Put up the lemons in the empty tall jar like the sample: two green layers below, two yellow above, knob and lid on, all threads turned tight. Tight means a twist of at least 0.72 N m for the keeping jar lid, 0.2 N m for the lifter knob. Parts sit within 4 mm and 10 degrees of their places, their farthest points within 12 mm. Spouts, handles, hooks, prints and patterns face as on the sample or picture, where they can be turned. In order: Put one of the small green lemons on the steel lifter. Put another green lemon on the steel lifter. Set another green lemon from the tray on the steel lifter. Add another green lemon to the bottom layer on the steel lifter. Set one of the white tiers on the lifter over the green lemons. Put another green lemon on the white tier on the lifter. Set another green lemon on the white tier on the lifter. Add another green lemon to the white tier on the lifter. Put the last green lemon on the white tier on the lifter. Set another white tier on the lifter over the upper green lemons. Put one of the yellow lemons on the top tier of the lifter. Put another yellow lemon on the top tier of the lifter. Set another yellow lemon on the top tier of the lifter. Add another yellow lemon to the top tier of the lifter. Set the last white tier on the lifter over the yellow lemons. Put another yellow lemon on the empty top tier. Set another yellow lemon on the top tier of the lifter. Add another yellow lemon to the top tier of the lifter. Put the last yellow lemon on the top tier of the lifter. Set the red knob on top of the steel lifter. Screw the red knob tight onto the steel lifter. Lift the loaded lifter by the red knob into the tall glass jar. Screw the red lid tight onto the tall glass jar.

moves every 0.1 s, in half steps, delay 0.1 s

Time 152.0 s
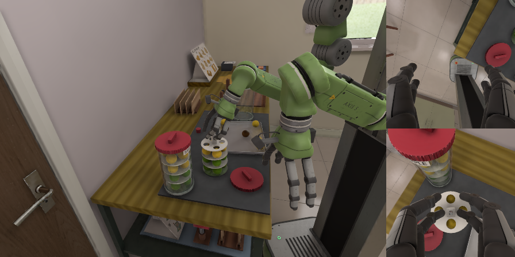C530 R511616432449585492481498598034t518475647i518525646m482521644r482479644e610590463 L552603351500600500487500599126t518574647i518426647m482426647r482574647e622568366

Rr500498501
R503496503 L501502498
R509486502 L500514487497498503500
R516474503 L496528476495496509500e506530499
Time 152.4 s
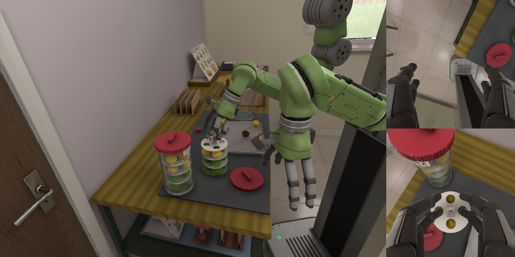C530 R511615432449586492481498598034t518475647i518525646m482525647r482475646e610590463 L552603350500600500486500599126t518574647i518426647m482426647r482574647e622568366

R523464504e510488503 L494538469494494511500e510536501
R526458503e507486504 L494540466494494511500e507542501
R519456503e502482501 L496532471494494511500e507534501
R509460502e494484498 L496530473492494509500e512524502
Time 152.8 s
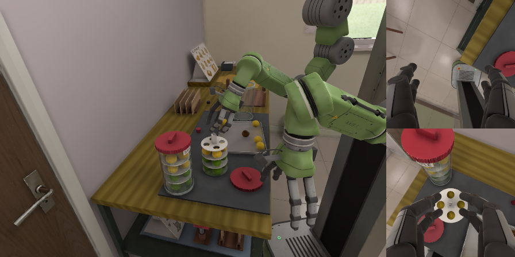C530 R515607432449585491481498598034t518475647i518525646m482525647r482475646e612588463 L550612343493600496482503598126t518574647i518426647m482426647r482574647e623576366

R502462501e487488494 L498532467492494509500e507508501
R502468501 L500542459493492512500
R502480501 L506548445492486516500
L517552433493480518500
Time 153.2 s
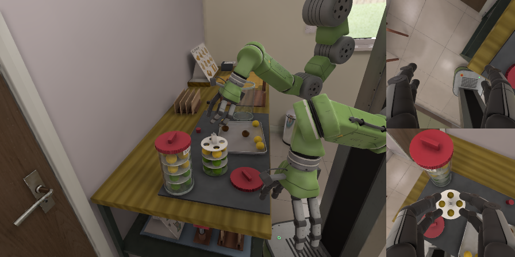C530 R516600433449585491481498598034t518475647i518525646m482525647r482475646e610586463 L549620335486598490476507597126t518574647i518426647m482426647r482574647e626580366

R503498500 L538552423497472513500
L558546415502466510500
Re500498500 L578538416510460501500e508522506
L590532424516458490500
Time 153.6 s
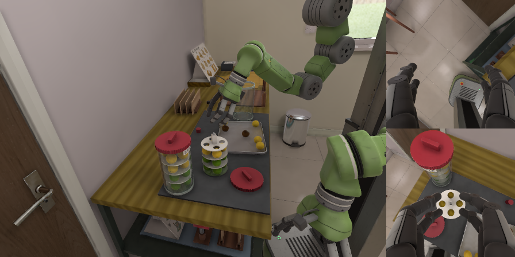C530 R516599433449585491481498598034t518475647i518525646m482525647r482475646e609585463 L558631317480597486454503589126t518574647i518426647m482426647r482574647e632586369

L589532434520458483500
L583536441521460478500
L560536456517470480500
L537528471509482486500
